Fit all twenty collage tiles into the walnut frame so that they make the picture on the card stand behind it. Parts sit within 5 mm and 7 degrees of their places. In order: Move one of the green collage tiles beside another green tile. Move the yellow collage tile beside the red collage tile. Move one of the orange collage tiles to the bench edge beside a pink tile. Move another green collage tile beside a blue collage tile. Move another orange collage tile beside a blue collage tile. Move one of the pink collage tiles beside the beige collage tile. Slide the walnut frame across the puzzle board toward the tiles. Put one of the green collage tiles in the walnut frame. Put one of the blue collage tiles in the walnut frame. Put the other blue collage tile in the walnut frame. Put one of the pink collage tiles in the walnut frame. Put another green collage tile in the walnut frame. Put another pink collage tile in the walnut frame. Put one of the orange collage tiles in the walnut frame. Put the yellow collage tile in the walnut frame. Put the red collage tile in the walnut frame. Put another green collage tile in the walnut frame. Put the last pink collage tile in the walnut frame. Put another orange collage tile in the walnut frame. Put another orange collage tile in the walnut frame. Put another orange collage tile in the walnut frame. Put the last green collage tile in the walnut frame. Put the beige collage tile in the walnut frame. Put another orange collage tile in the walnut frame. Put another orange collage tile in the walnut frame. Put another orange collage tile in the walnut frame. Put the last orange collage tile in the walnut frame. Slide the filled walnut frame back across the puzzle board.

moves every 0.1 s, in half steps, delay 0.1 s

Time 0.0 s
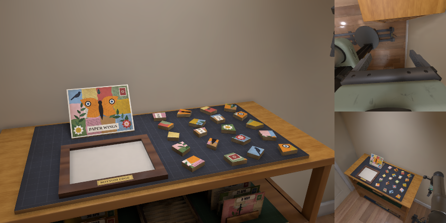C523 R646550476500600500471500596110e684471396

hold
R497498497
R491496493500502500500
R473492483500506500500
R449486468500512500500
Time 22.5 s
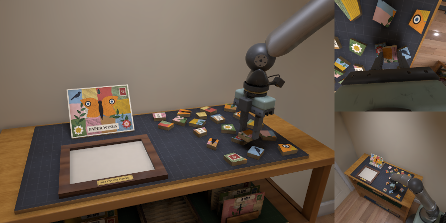C523 R568600442499600500551500414039e634481426

R595498559501512497500
R595500559502510499500
R595502559500510500500
R592510556499510498500
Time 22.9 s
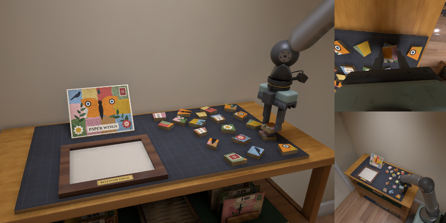C523 R589600455499600500543500410039e647474436

R583518551501510497500
R557526536502508499500
R534534522
R515536509
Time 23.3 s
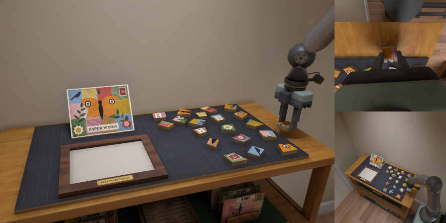C523 R603605463500600500538500408039e650473441

R503530503
R500518500500502500500
R500510500500502500506
hold
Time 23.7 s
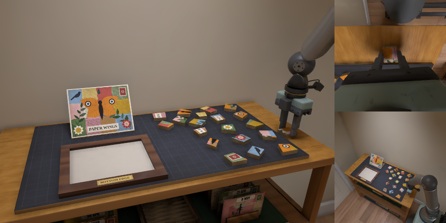C523 R603610463500600500537500407045e645474439

hold
hold
R500492500
R500484500
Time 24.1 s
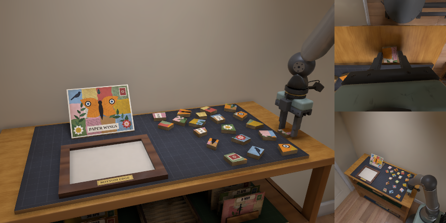C523 R603609463500600500537500407045e645474439

R497468499500496500500
R494456496500490500511
R485462487500474500500
R470474476500454500500
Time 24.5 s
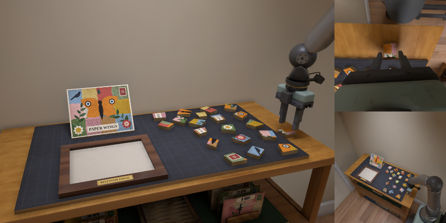C523 R602602462500600500547500412056e654472442

R456488464500432500500
R449496459500418500500
R445500454499412498500
R443502453499408498500
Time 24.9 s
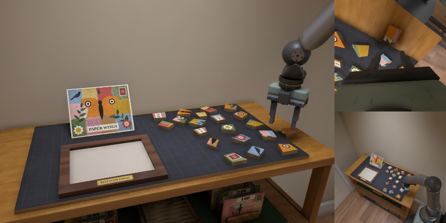C523 R591600453500600500588500452056e649473439

R443502453500408500500
R443500453498410501500
R444498452498408501500
R445500454500408500500
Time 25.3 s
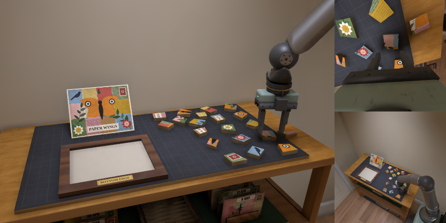C523 R578600443500600500598500521056e641476436

R443500455500410500500
R443500453498410501500
R443500453498408501500
R443500455500408500500
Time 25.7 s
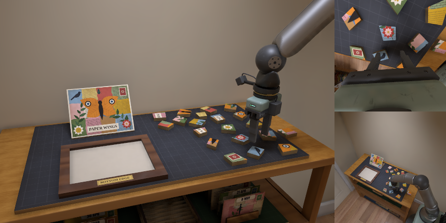C523 R566600433500600500562500579056e632480434

R443502455500408500500
R445502454498410501500
R445500454498412501500
R449502457500416500500
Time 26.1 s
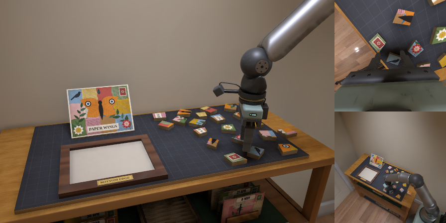C523 R553600423500600500497500600056e623485434

R459504466500434500500
R473504477498456501500
R486502489498478501500
R497504497500492500500
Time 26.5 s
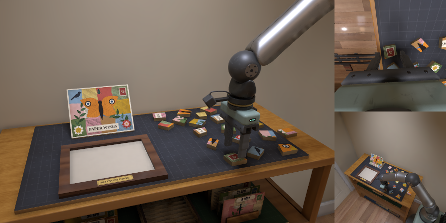C523 R547601417500600500462501592056e618489434

R500502500
R500500500
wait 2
R500504500
R500512500
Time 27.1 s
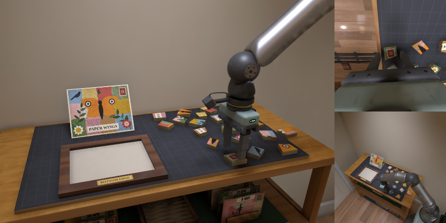C523 R547601417500600500461500592056e618490434

R500520500
R500526500
R500524500
R500516500
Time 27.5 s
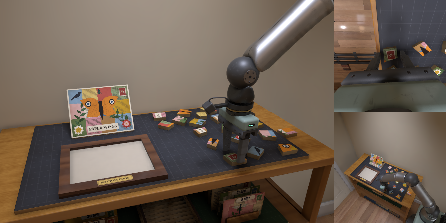C523 R547606417500600500461500592056e615491433

hold
hold
R500500500501500502482
hold
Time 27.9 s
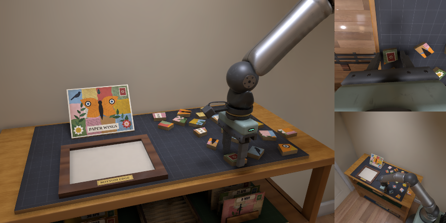C523 R547607417500600500461500592052e615492433

R500500500500500500500
R500500500
hold
hold
hold
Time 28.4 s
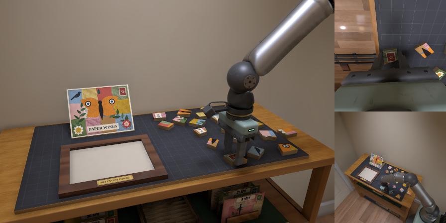C523 R547607417500600500461500592041e615492433

R500496500
R500488500
R503476501
R506468504500496500500
R522470515500488500500
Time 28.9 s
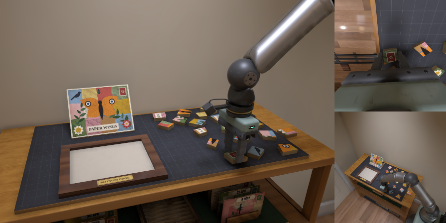C523 R547603417500600500461500592041e618489434

R541478528500478500500
R562488543500466500500
R575498552499458498500
R580502554499454498500
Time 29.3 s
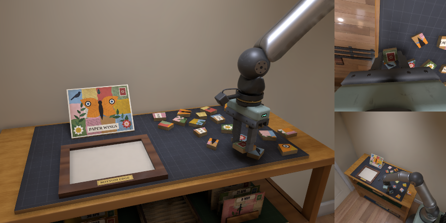C523 R557599424500600500443500582041e627482440

R577502552500456500500
R561508541500466500500
R541514528500478500500
R521522513502488499500
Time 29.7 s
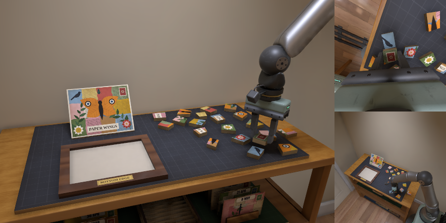C523 R572601434500600500422500562041e635478445

R509524505
R501524502
R501518502
R500512500
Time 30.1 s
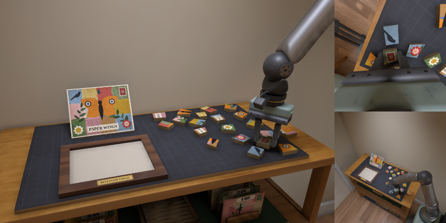C523 R574606436500600500420500559041e633479445

R497506499500500500506
hold
R500500500
hold
